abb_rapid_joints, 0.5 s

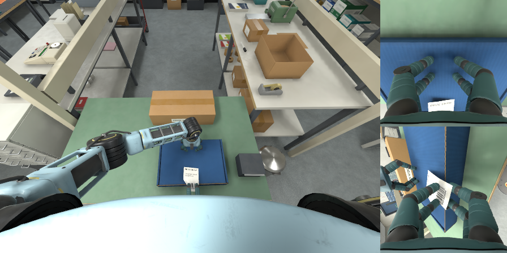R joints -19 18 -77 92 -69 -71 -81, 190 -13 88, 77 2 -64, -64 -2 -77, 13, tips 18 -15 131, 19 15 131, -19 14 131, -19 -16 131. L joints 43 7 -83 68 -135 73 -24, 400 -7 82, 1 0 -100, 2 -100 0, 36, tips 19 26 131, 19 -26 131, -19 -26 131, -19 26 131. Torso joints 920. Base. Head 0 60. Camera 117 0 803, 50 0 -87, 0 -100 0
T_ROB_R: MoveAbsJ [-18.9,18.0,-77.0,92.4,-68.8,-71.2,-81.2], vmax, fine, tool0;
T_ROB_R: g_MoveTo 13.0;
T_ROB_R: Set_thumb [18.5,-14.6,131.1];
T_ROB_R: Set_index [18.6,14.7,130.7];
T_ROB_R: Set_middle [-18.6,13.6,131.2];
T_ROB_R: Set_ring [-18.6,-15.7,131.2];
T_ROB_L: MoveAbsJ [42.7,7.2,-83.5,68.1,-134.8,73.4,-23.8], vmax, fine, tool0;
T_ROB_L: g_MoveTo 35.7;
T_ROB_L: Set_thumb [18.7,26.2,130.5];
T_ROB_L: Set_index [18.6,-25.7,131.2];
T_ROB_L: Set_middle [-18.6,-25.8,130.9];
T_ROB_L: Set_ring [-18.6,26.2,131.1];
Set_torso [919.7];
Set_base [0.0,0.0,0.0];
Set_head [0.0,60.1];

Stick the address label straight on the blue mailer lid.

T_ROB_R: MoveAbsJ [-17.5,15.3,-77.1,83.7,-69.8,-68.8,-75.8], vmax, fine, tool0;
T_ROB_R: g_MoveTo 13.1;
T_ROB_R: Set_thumb [18.5,-14.5,131.1];
T_ROB_R: Set_index [18.6,14.8,131.6];
T_ROB_R: Set_middle [-18.6,18.1,131.4];
T_ROB_R: Set_ring [-18.6,-11.8,130.0];
T_ROB_L: MoveAbsJ [42.6,7.2,-83.3,67.7,-134.4,73.0,-24.3], vmax, fine, tool0;
T_ROB_L: g_MoveTo 36.2;
T_ROB_L: Set_thumb [18.7,26.3,130.5];
T_ROB_L: Set_index [18.6,-26.8,131.3];
T_ROB_L: Set_middle [-18.6,-25.4,131.1];
T_ROB_L: Set_ring [-18.6,26.1,131.3];
Set_head [-0.1,60.1];
